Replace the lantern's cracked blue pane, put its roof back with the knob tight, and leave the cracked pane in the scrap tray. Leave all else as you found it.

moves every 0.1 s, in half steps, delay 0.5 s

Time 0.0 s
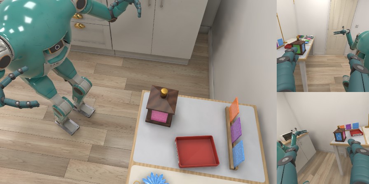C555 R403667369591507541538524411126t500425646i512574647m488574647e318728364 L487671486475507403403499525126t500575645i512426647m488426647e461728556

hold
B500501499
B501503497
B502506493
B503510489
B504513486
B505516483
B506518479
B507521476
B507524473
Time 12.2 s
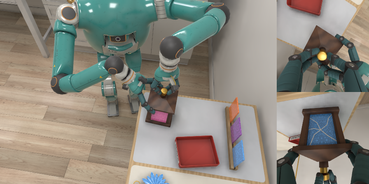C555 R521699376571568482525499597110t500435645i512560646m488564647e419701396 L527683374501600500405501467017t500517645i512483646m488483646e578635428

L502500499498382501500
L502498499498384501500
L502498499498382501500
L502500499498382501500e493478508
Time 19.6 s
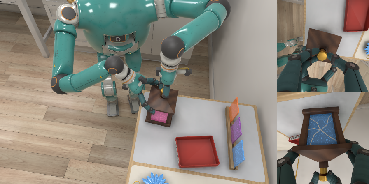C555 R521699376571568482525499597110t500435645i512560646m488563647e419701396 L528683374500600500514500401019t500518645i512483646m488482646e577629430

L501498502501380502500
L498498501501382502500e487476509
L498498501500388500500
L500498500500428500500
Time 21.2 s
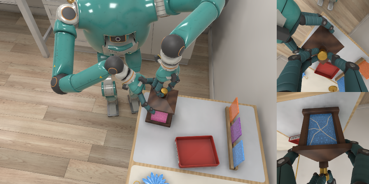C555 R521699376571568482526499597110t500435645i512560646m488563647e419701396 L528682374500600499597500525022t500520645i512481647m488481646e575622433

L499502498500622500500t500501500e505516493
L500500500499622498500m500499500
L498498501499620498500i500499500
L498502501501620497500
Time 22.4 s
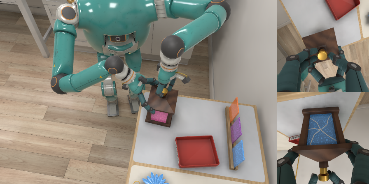C555 R521699376571568482525499597110t500435645i512560646m488563647e419700396 L528682374500600500433500426028t500523645i512478647m488478646e578633429

L501500502499620498500e504510498
L503500501501620497500
L502500499502622499500
L500500500502622499500
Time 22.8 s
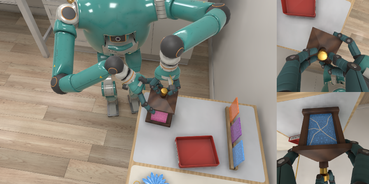C555 R521699376571568482526499597110t500435645i512560646m488563647e419701396 L527682374500600500400500506028t500523645i512478647m488478646e579636428

L501500502502620499500e501508497
L502500499500622500500
L502500499499614498500
L502502499499572498500
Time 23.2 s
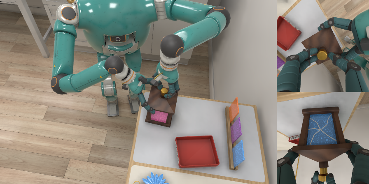C555 R521699376571568482526499597110t500435645i512560646m488563647e419701396 L528682375501600499442501582028t500523645i512478647m488478646e580639427

L500500500
L500498500500504500500
hold
hold
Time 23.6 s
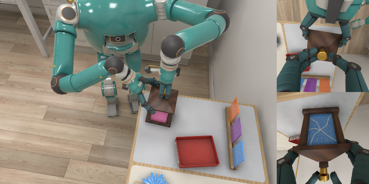C555 R521699376571568482525499597110t500435645i512560646m488564647e419701396 L528682375500600499528501596028t500523645i512478647m488478646e580642426

L500502500502498499500t500496500i500505500m500504500
L500502500503496501500t500495500m500505500
L500502500501484502500i500505500
L500500500500468500500t500500501i500501500m500505500
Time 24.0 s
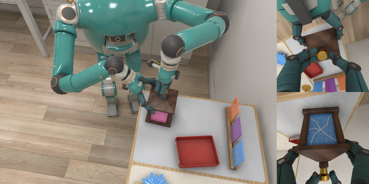C555 R521699376571568482525499597110t500435645i512560646m488564647e419701396 L528682375500600499557501582028t500523645i512478647m488478646e580643425

L498500501500434500500t500496499i500503499m500503499e496486502
L498500501500400500500t500491497i500507498m500506498
L500500500500384500500t500487495i500509497m500508497
L500500500500380500500
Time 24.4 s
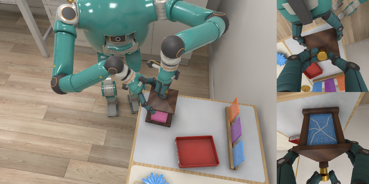C555 R521699376571568482525499597110t500435645i512560646m488564647e419701396 L528683375500600500553500585022t500520646i512481647m488481647e580643425

L499500498498380501500t500487495i500510497m500510497e498484505
L499500498498380501500
L499498498500380500500
L499500498500382500500
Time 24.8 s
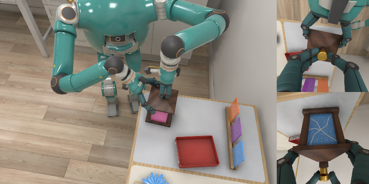C555 R521699376571568482525499597110t500435645i512560646m488564647e419701396 L528683375500600500491500600020t500519646i512482647m488482647e580641426

L499500498498382501500e497482506
L500498500498380501500
L499498498501378502500
L501498497501380502500
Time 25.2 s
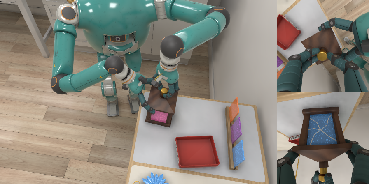C555 R521699376571568482525499597110t500435645i512560646m488564647e419701396 L527683375500600500417500556019t500519645i512483647m488482647e579638427

L502498499498382501500e498480508
L502498499498382501500
L500498500500380500500
L500498500500380500500
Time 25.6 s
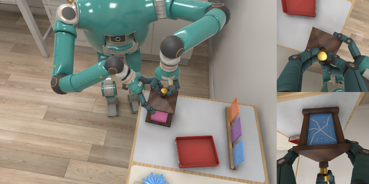C555 R521699376571568482525499597110t500435645i512560646m488564647e419701396 L527683374500600500404500472019t500518645i512483647m488482647e578635428

L502498499498380501500e492478507
L502498499498380501500
L500498500498380501500
L500498500500380500500
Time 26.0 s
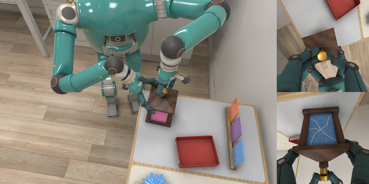C555 R521699376571568482525499597110t500435645i512560646m488564647e419701396 L528683374500600500460500408019t500518645i512483647m488482647e578632429

L500498500500380500500e491478509
L501498502498380501500
L501498502498382501500
L501498502498380501500
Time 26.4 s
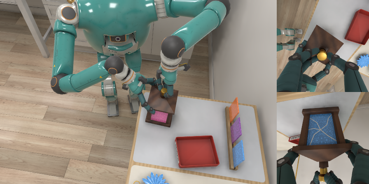C555 R521699376571568482525499597110t500435645i512560646m488563647e419701396 L528683374500600500536500407019t500518645i512483647m488482647e577629430

L500498500500380500500e487476509
L500498500500388500500
L500498500500430500500
L500498500500474500500
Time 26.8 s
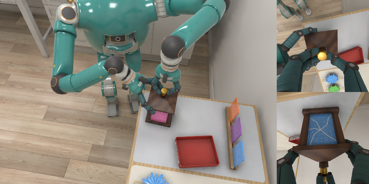C555 R521699376571568482525499597110t500435645i512560646m488563647e419701396 L528683374500600500598500479019t500518645i512483647m488482647e576624433

hold
hold
L500498500498504501500t500491497i500507498m500507498
L500498500498516501500t500497499i500502499m500502499
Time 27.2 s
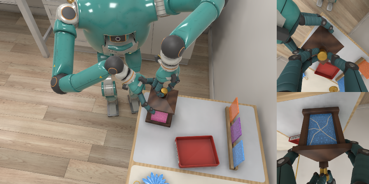C555 R521699376571568482525499597110t500435645i512560646m488563647e419701396 L528683375500600500587499550019t500518645i512483647m488482647e573620434

L500498500500556500500t500501500i500499500m500499500
L499498498500598500500t500502500i500498500m500498500
L501500497501618497500t500503500i500497500m500496500
L501502497501620497500i500497500e505516493
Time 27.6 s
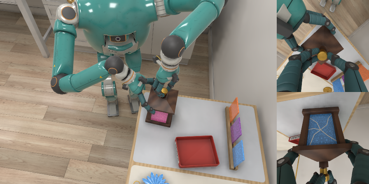C555 R521699376571568482525499597110t500435645i512560646m488563647e419700396 L528683375500600500586500551019t500519645i512483647m488482647e574620434

L499502498501620497500
L498500501500622500500
L500500500500622500500i500499500
L499500498500622500500
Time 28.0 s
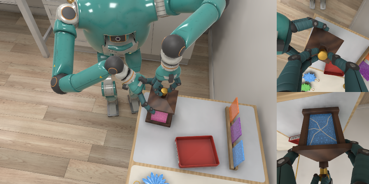C555 R521699376571568482526499597110t500435645i512560646m488563647e419701396 L528682374499600500600501504023t500521646i512481647m488481647e575622433

L497500499501622497500e501514493
L498500501501622497500
L498500501499622498500
L500502500500620500500
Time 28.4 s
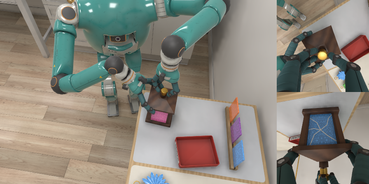C555 R521699376571568482525499597110t500435645i512560646m488563647e419701396 L528682374500600500566500425027t500523646i512479647m488478647e576626431

L498502501500622500500e504512495
L498500501499620498500
L499498503499622498500
L499500503502622499500
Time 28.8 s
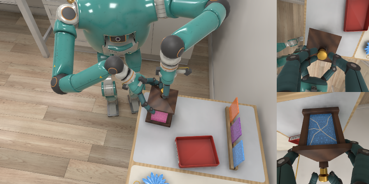C555 R521699376571568482525499597110t500435645i512560646m488563647e419701396 L528682374500600500482500402027t500523646i512478647m488478647e577630430

L499500503502622499500
L501502502499622498500e503510496
L500500500499622498500
L501500502502620499500
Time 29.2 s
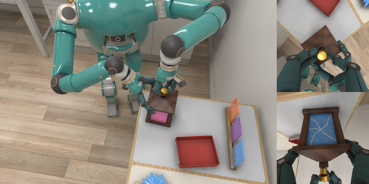C555 R521699376571568482525499597110t500435645i512560646m488563647e419701396 L527682374500600499407500463027t500523646i512478647m488478647e579634428

L501502502502620499500
L503500501500622500500e504510498
L501500502500622500500
L500500500500622500500
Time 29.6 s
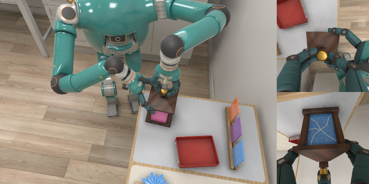C555 R521699376571568482525499597110t500435645i512560646m488563647e419701396 L527682375500600499413500549027t500523646i512478647m488478647e579637427

Rt500533502i500477503 L502502499499620498500
L502500499499614498500
L500500500502572499500e500502500
L500500500500526500500
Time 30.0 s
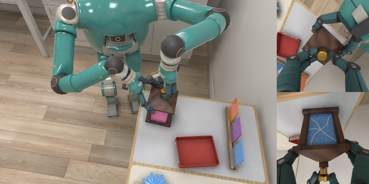C555 R521699376571568482525499597110t500435645i512560646m488563647e419701396 L528682375500600500484500599027t500523646i512478647m488478647e580640426

hold
hold
L501500497502498499500t500495500i500505500m500505500
L501500497502496499500t500494500i500506500
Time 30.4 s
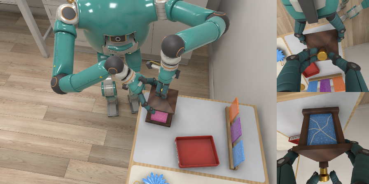C555 R521699376571568482525499597110t500435645i512560646m488563647e419701396 L528682375500600500555500583027t500523646i512478647m488478647e580643425

L500500500500486500500i500506500m500505500
L500500500500468500500t500500499m500506500
L498502501500432500500t500496498i500504498m500503499
L498502501500400500500t500491497i500507497m500505498
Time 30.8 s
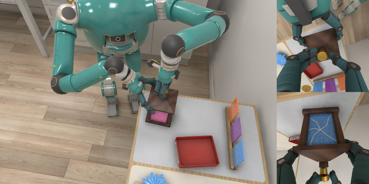C555 R521699376571568482525499597110t500435645i512560646m488563647e419701396 L528682375500600500557501582027t500523646i512478647m488478647e580643426

L498500501500384500500t500486495i500509496m500508496
L497500499500380500500t500486495i500510497m500509497e497480506
L499500498498380501500m500509497
L499498498498380501500
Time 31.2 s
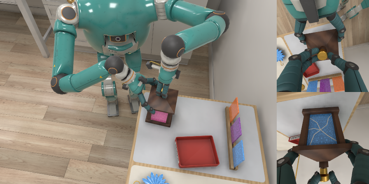C555 R521699376571568482525499597110t500435645i512560646m488564647e419701396 L528682375500600500533500594021t500520646i512482647m488483647e580642425

L499500498498380501500
L499500498500380500500
L499498498500380500500e494480506
L499498498500380500500
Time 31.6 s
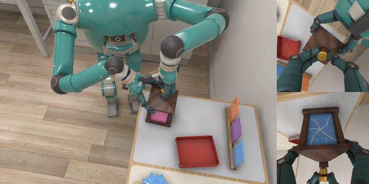C555 R521699376571568482525499597110t500435645i512560646m488563647e419701396 L528682375500600500449500586019t500519645i512483647m488483647e579639426

L501498497498382501500
L501498497498380501500
L501500497498380501500e498482508
L501498497498380501500
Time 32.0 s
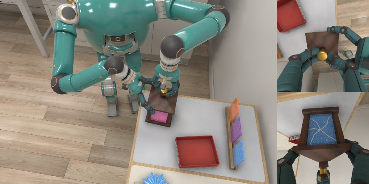C555 R521699376571568482525499597110t500435645i512560646m488564647e419701396 L527682374500600501401500515019t500518645i512483647m488483647e579636427

L502498499500380500500
L502498499500380500500
L502498499498380501500e495480507
L502498499498380501500
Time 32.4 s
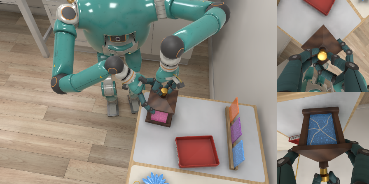C555 R521699376571568482525499597110t500435645i512560646m488563647e419701396 L527682374500600500425500434019t500518645i512483647m488483647e578633428

L502498499498380501500
L501498502500382500500e493482508
L501498502500380500500
L501498502498380501500
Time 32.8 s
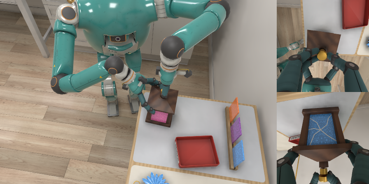C555 R521699376571568482525499597110t500435645i512560646m488563647e419701396 L528682374500600500492500400019t500518645i512483647m488483647e577631429

L501498502498382501500e492478511
L501498502498380501500
L498498501500380500500
L498498501500388500500
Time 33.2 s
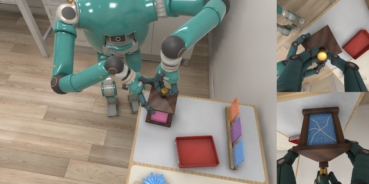C555 R521699376571568482525499597110t500435645i512560646m488563647e419701396 L528682374500600500572500431019t500518645i512483647m488483647e576627431

L500498500498428501500
hold
L500498500500496500500
hold
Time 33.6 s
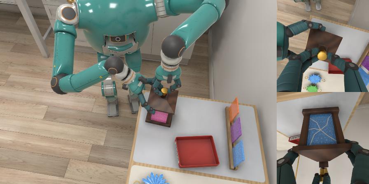C555 R521699376571568482525499597110t500435645i512560646m488563647e419701396 L528682374500600500599500511019t500518645i512483647m488483647e575623433

Lt500491497i500508497m500507497
L500498500500504500500t500497499i500503499m500502499
L500498500500516500500t500501500i500499500m500499500
L499498498500556500500t500502500i500498500m500498500e503504496
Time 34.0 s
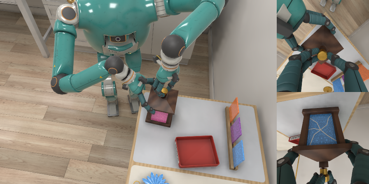C555 R521699376571568482525499597110t500435645i512560646m488563647e419701396 L528682375500600500586500552019t500518645i512483647m488483647e574621434

L501500497502596499500t500503500i500497500m500496500
L501500497502618499500i500497500m500496500
L500502500500622500500t500502500i500497500
L500500500500622500500
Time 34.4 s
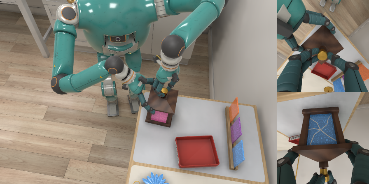C555 R521699376571568482525499597110t500435645i512560646m488563647e419701396 L528682375500600500587500549020t500519646i512482647m488482647e574621434

L500500500502620499500e503514494
L499500498502620499500
L497500499500622500500
L497502499500622500500
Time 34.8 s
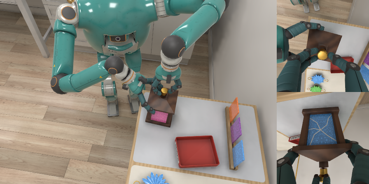C555 R521699376571568482525499597110t500435645i512560646m488563647e419700396 L528682374500600500598500481026t500522646i512479647m488479647e575623432

L498502501500622500500
L498500501500620500500e502510495
L498500501500620500500
L498500501500622500500
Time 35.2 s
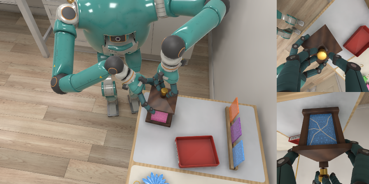C555 R521699376571568482525499597110t500435645i512560646m488563647e419701396 L528682374500600501547501412028t500523646i512478647m488478647e576627431

L498502501499622498500
L498500501499620498500
L499500503500620500500e503510496
L501500502502622499500
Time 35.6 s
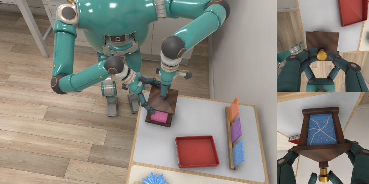C555 R521699376571568482525499597110t500435645i512560646m488563647e419701396 L528682374500600501461500408028t500523646i512478647m488478647e578631429

L501500502502622499500
L500500500500620500500
L501500502500620500500
L501500502500622500500e504510498
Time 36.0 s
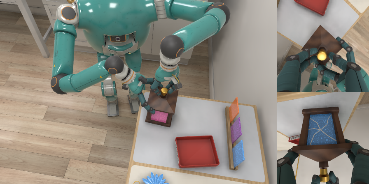C555 R521699376571568482525499597110t500435645i512560646m488563647e419701396 L527682374500600500404500473028t500523646i512478647m488478647e578635428

L503502501502620499500
L503500501502620499500
L500500500500622500500
L502500499500622500500e501508497
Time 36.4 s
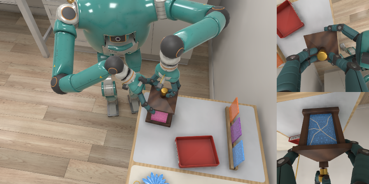C555 R521699376571568482525499597110t500435645i512560646m488563647e419701396 L527682375500600500426500567028t500523646i512478647m488478647e579639426

L502500499500614500500
L502500499500572500500
hold
L500500500500504500500
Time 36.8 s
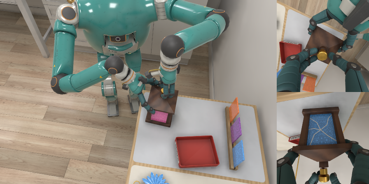C555 R521699376571568482525499597110t500435645i512560646m488563647e419701396 L528682375500600500506500600028t500523646i512478647m488478647e580642425

hold
Lt500495500i500506500m500504500
Lt500494499m500505500
L500500500500496500500t500494499i500507499m500505500
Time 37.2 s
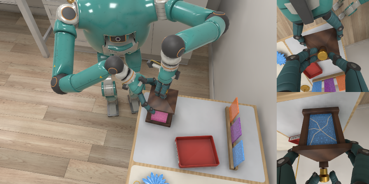C555 R521699376571568482525499597110t500435645i512560646m488563647e419701396 L528682374500600500557500582028t500523646i512478647m488478647e580643425

L500500500500484500500t500499499i500504499m500505500
L498500501500468500500t500498500i500503499m500501500
L498500501500434500500t500493498i500506498m500504499
L498500501500400500500t500487495i500510496m500509496
L500500500500384500500t500483493i500512495m500512495e498484505
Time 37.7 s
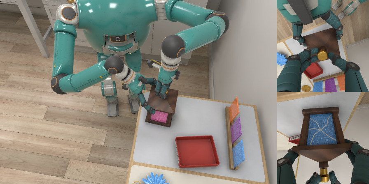C555 R521699376571568482525499597110t500435645i512560646m488563647e419701396 L528682375500600500556500583022t500520646i512481647m488481647e580643425

L499498498500382500500
L499498498500380500500i500512496m500512496
L499496498498380501500e498484505
L499496498498380501500t500487495i500510497m500510497
